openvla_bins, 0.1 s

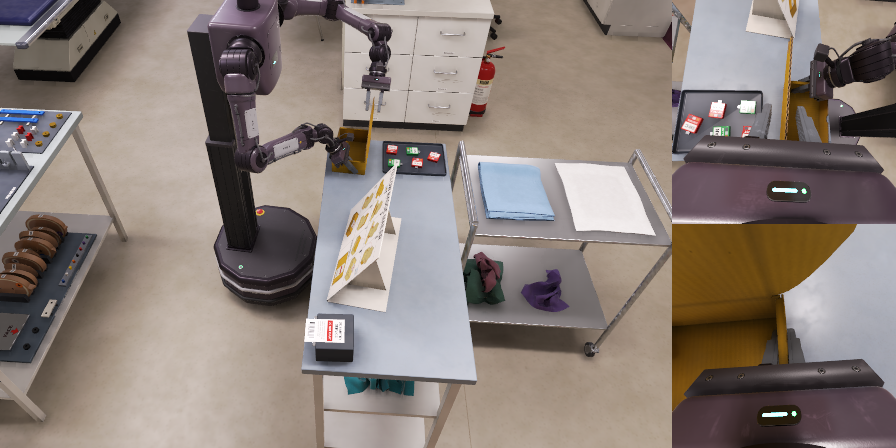R 77 -221 2036, 61 61 51, -15 72 -67, 9. L 145 -453 1968, -12 98 13, -99 -13 8, 35. Base. Camera 2181, 1 -68 -73

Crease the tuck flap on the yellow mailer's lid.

128 128 128 128 128 128 0 128 128 128 128 128 128 0 128 128 128
